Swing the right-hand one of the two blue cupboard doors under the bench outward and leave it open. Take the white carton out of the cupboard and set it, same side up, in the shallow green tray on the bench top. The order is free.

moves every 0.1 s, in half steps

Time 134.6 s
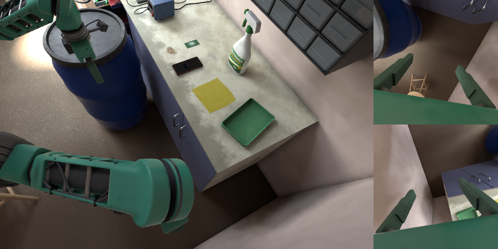C564 R493632259500600500455500589104e407601279 L426637369500600500544500410104e339608388

hold
R503506510494494496500
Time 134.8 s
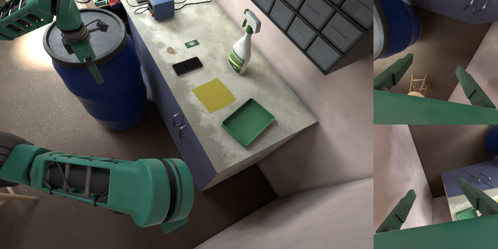C564 R493632259500600500455500589104e407601279 L426637369500600500544500410104e339608388

R507516524487484487500
R508530543477474477500
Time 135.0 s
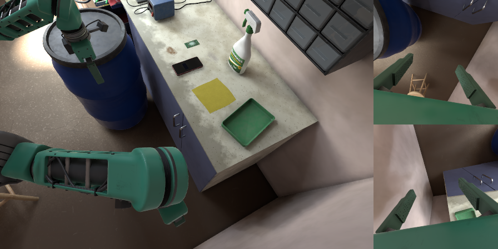C564 R494634262506600494449508586104e405604280 L426637369500600500544500410104e339608388

R511538557470466470500
R514540567466460466500e430582530 Le500498500
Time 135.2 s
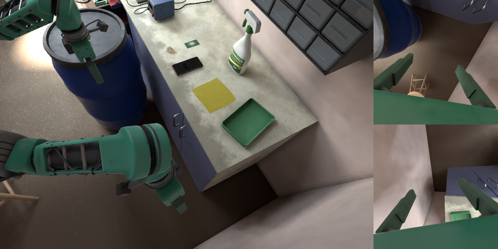C564 R495638269519597484440524577104e399612283 L426637369500600500544500410104e340608388

R518538571464458464500e424576524 Le498496500
R516536571464456464500
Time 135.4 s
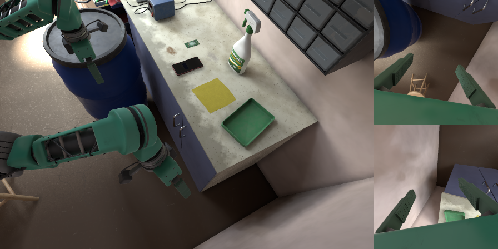C564 R497642276534591476434541563104e391620286 L426637369500600500545500410104e339608388

R516534573464456464500
R514536573464458464500
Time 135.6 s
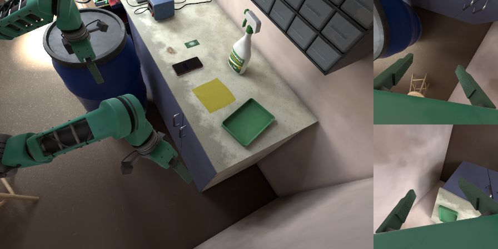C564 R499646283549582471431556546104e383625287 L426637369500600500544500410104e339608388

R512534573464458464493
R508532575464456464500
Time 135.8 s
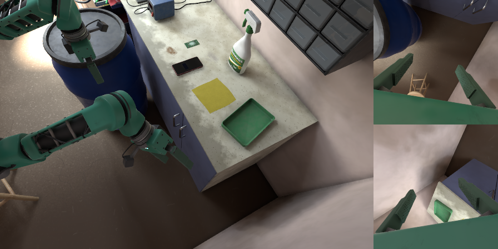C564 R500649291563572470434570528104e374629285 L426637369500600500544500410104e339608388

R506532574464456462484
R502532574466458462500
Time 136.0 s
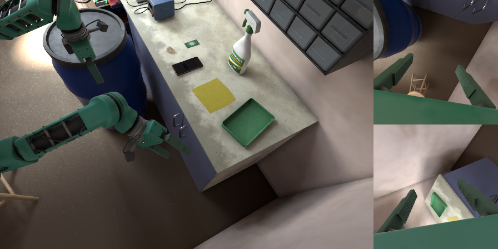C564 R500652299576559472441580509095e367631282 L426637369500600500544500410104e339608388

R500532574464456464480
R498530576464456464500
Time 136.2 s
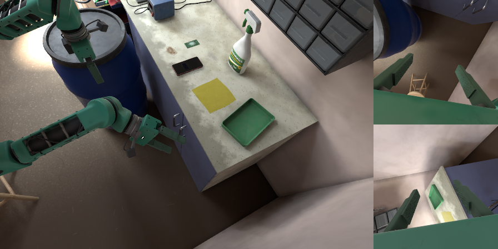C564 R500655306586545478452587490079e362632279 L426637369500600500544500410104e339608388

R493532578464456462488
R490530576464456464500
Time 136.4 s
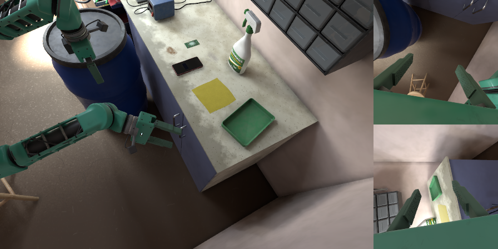C564 R499659314594531487466590473071e358633276 L426637369500600500544500410104e339608388

R488530575462456466486
R490528570460454470500
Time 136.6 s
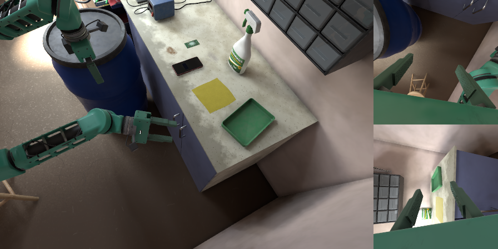C564 R497661322598519498482588456062e356634274 L426637369500600500544500410104e339608388

R490526562457454475489
R491524552453454479500
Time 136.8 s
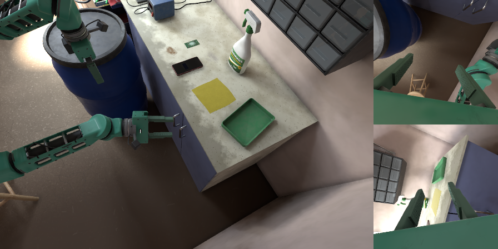C564 R496664328599512512497581442054e355635273 L426637369500600500544500410104e339608388

R491520546451456485493
R492518536451456489500
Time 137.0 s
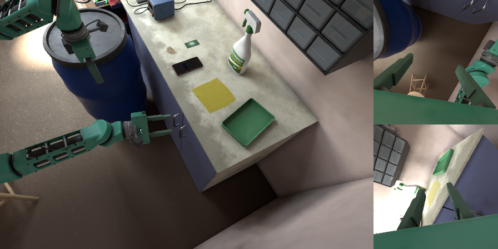C564 R495666333596511525511569429049e353636273 L426637369500600500544500410104e339608388

R494514530448458493493
R495516522446460497500
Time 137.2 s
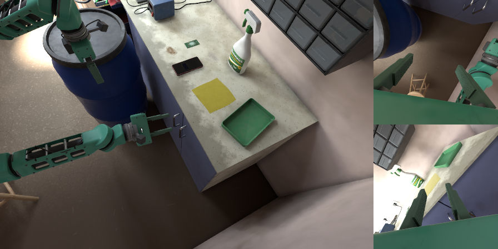C564 R494668335593513534520559422044e352636275 L426637369500600500544500410104e339608388

R495510520446460499500e505466522
R493512516448460499500
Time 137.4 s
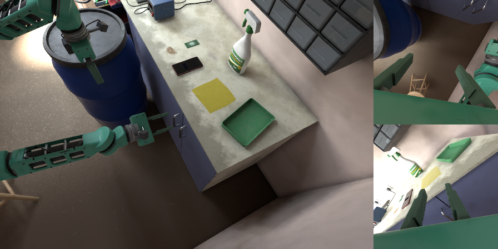C564 R493669338586522546535539415043e353632277 L426637369500600500544500410104e339608388

R495514512446460501500
R495514512448462501500
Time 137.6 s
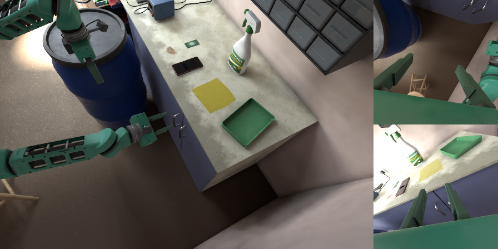C564 R493670339579531552547523415043e354631279 L426637369500600500544500410104e339608388

R494512508450466501500
R494512506458472502500
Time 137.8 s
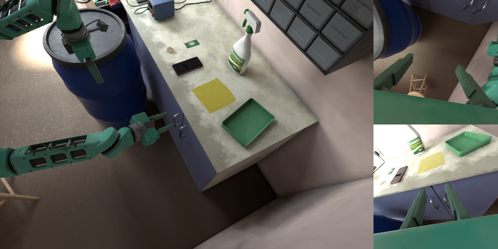C564 R492672340573541555557508418043e355630280 L426637369500600500544500410104e339608388

R496508504470478502500
R498504502482486501500
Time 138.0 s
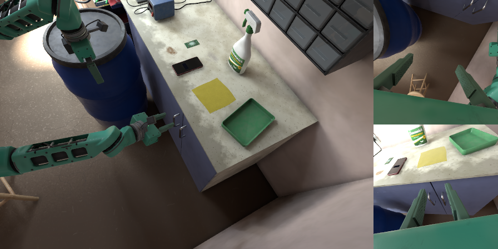C564 R492673340569546556563501422043e357630281 L426637369500600500544500410104e339608388

hold
hold
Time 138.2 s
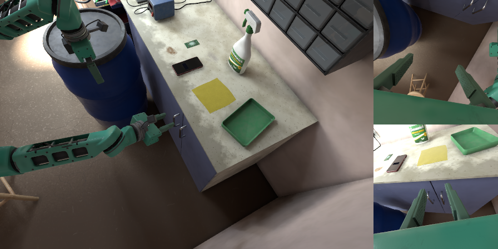C564 R492673340568547556564500423043e358630281 L426637369500600500544500410104e339608388

hold
R500502502 L500504500
